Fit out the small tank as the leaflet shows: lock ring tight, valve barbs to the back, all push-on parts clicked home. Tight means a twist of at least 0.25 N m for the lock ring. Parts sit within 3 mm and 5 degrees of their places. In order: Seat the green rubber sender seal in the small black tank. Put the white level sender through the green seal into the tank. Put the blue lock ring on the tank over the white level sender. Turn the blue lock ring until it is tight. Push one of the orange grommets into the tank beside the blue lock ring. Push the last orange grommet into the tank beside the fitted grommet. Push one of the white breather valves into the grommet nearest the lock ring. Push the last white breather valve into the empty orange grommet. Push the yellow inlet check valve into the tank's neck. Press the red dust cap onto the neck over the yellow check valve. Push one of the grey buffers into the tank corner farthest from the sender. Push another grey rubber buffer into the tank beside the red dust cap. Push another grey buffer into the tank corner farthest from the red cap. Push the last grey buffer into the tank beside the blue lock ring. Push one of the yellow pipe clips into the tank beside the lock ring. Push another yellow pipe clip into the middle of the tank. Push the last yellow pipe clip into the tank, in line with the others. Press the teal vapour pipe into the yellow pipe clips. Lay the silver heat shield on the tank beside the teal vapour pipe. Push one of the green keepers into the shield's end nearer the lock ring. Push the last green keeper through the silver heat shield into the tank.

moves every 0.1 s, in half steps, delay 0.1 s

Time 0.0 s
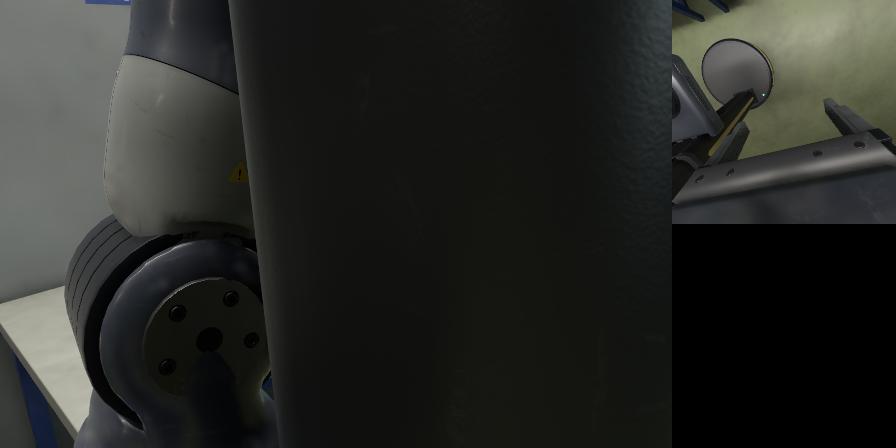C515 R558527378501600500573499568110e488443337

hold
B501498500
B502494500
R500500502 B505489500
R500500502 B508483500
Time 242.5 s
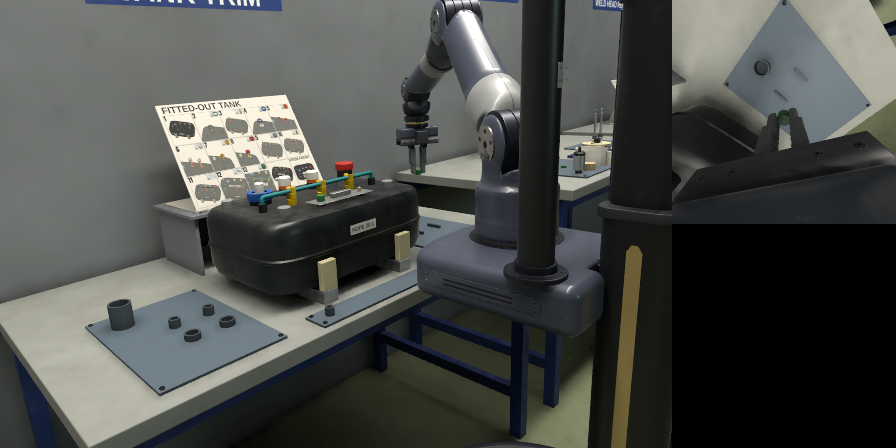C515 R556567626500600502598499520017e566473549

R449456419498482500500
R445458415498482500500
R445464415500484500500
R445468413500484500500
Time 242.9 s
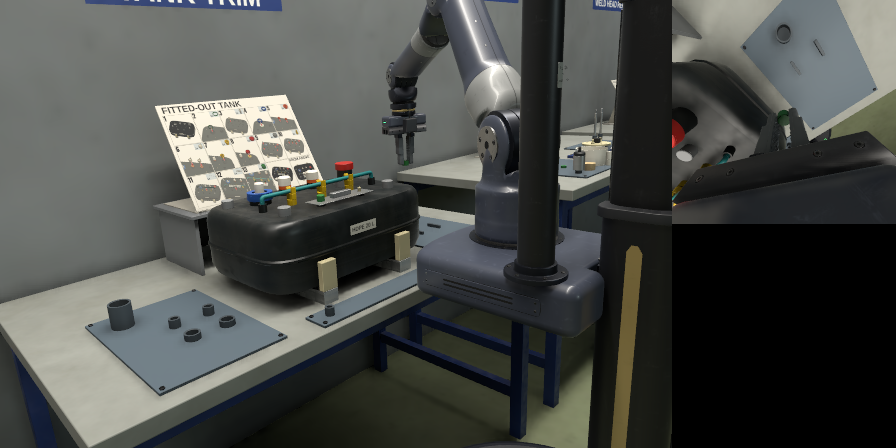C515 R544557608500600501594499533017e562460535

R445472413498482500500
R443474411498482500500
R443476411500482500500
R443478411500484502500
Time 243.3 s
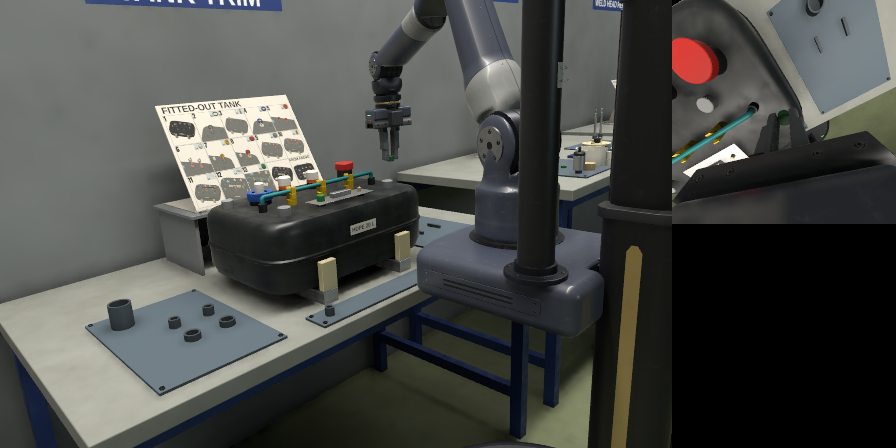C515 R531551589501600501589499545017e559452520

R445482411498484502500
R445490411498482500500
R445502413498482500500
R451522423498484500500
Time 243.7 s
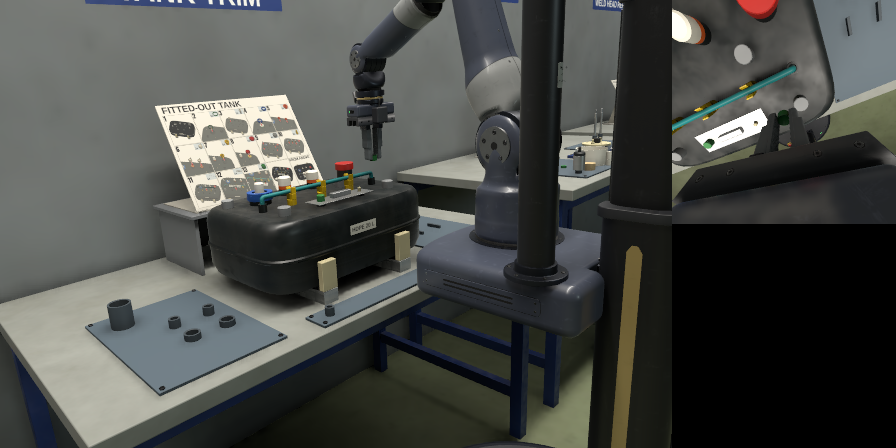C515 R519548570500600501582499557017e558447508

R459540435500486502500
R477544462500490502500
R492538486498494500500
R500522498
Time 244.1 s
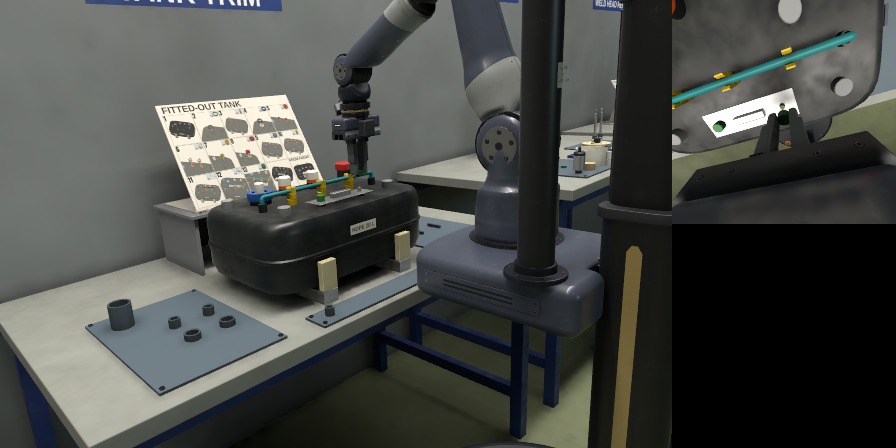C515 R510555556500600501576499565017e555446504

hold
hold
hold
hold
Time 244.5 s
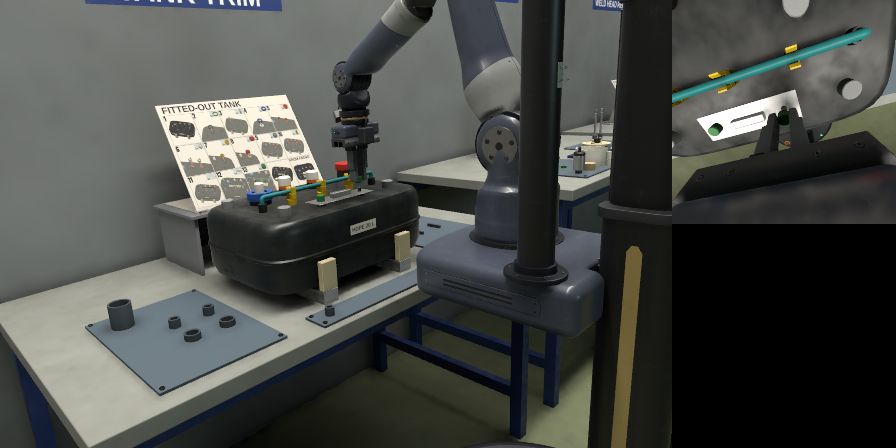C515 R510558556500600500575500566017e553447506

hold
R502500500
R502500502
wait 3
R502508498
R502514498
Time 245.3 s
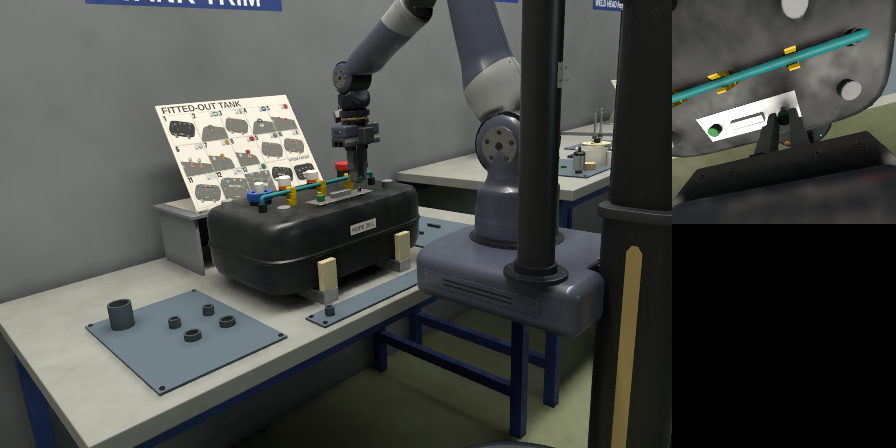C515 R510558557500600500575500566017e553447506

R500516500
R500514500
R500508500
hold
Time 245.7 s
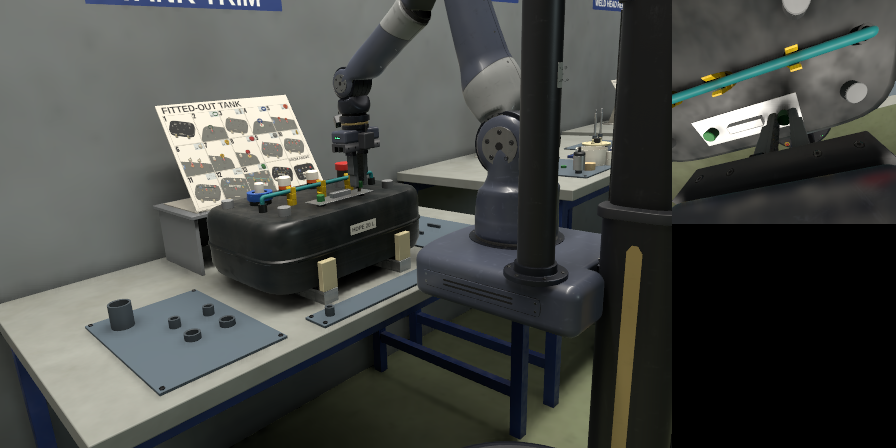C515 R510561556500600500575500566017e552448507

R500500498
R502500498
R502502498
R504502500
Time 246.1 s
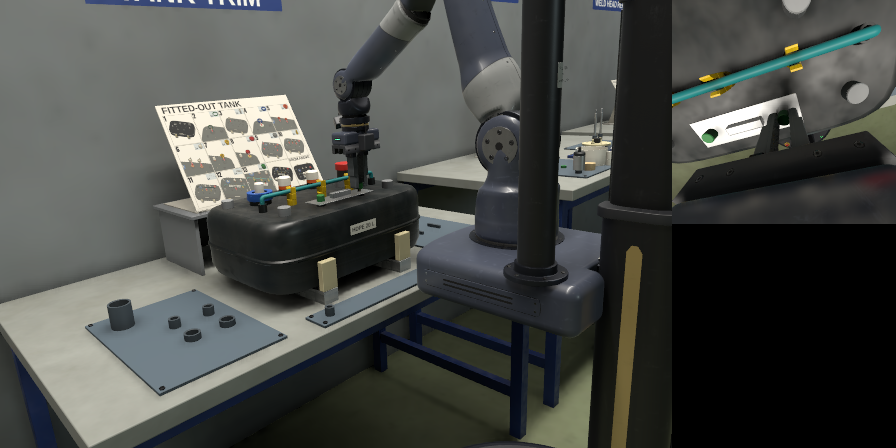C515 R510561556500600501575499566017e552448507

R504504500
R502506498
R502512498
R502516498
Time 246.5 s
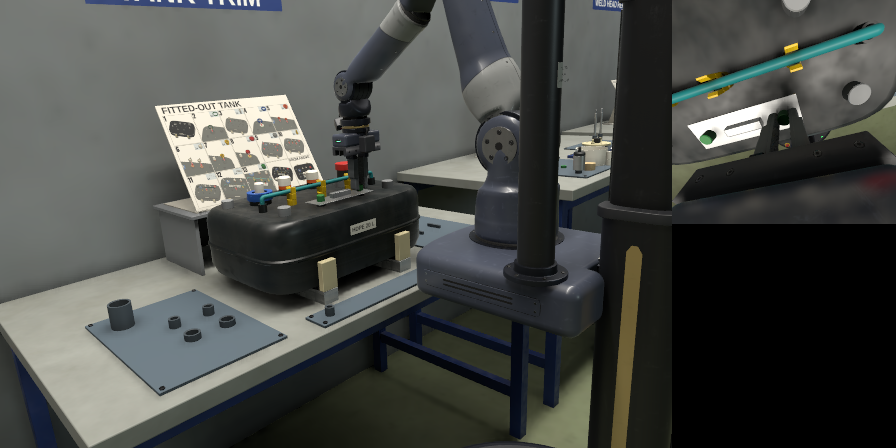C515 R510563556500600501575500566017e552448508

R502516498500500500500
R502512498
R502504498
R502496498
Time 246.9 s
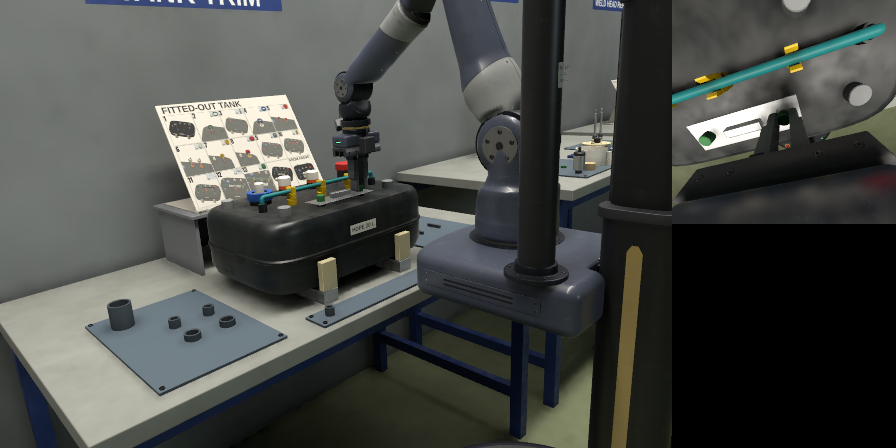C515 R510563557500600501576499566017e551448508

R502494498
hold
R502492498
hold
R502494498500498500512
R502496498
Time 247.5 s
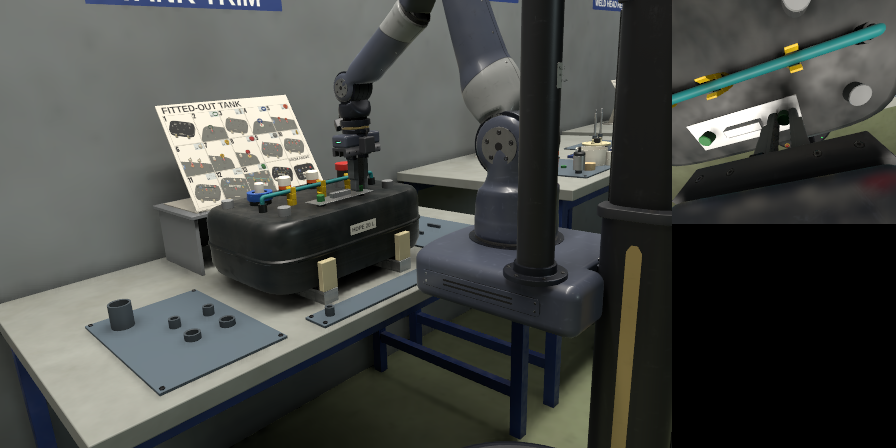C515 R510563557500600501576500566017e551448508

R502500500500500500500
R500504500
hold
R502496500
